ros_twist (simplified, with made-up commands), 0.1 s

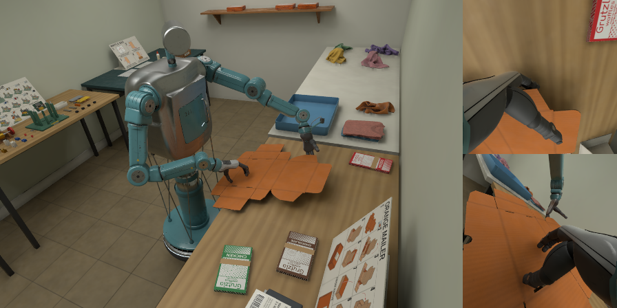R 382 -51 783, 24 23 -94, 69 64 33, 66, tips 16 6 124, 21 87 126, 4 87 125. L 701 162 835, 57 -78 -24, 15 -19 97, 96, tips 15 12 123, 21 -106 124, 4 -107 125. Base. Camera 976 -1044 1686, -44 71 -55, 88 47 -9

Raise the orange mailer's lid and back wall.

right_twist: {linear: {x: 0.000, y: 0.000, z: 0.000}, angular: {x: 0.00, y: 0.00, z: 0.00}}
right_gripper: {position: 0.067}
right_thumb: {thumb_x: 0.000, thumb_y: 0.000, thumb_z: 0.000}
right_index: {index_x: 0.000, index_y: 0.000, index_z: 0.000}
right_middle: {middle_x: 0.000, middle_y: 0.000, middle_z: 0.000}
left_twist: {linear: {x: 0.000, y: 0.000, z: 0.000}, angular: {x: 0.00, y: 0.00, z: 0.00}}
left_gripper: {position: 0.096}
left_thumb: {thumb_x: 0.000, thumb_y: 0.000, thumb_z: 0.000}
left_index: {index_x: 0.000, index_y: 0.000, index_z: 0.000}
left_middle: {middle_x: 0.000, middle_y: 0.000, middle_z: 0.000}
cmd_vel: {linear: {x: 0.000, y: 0.000}, angular: {z: 0.00}}
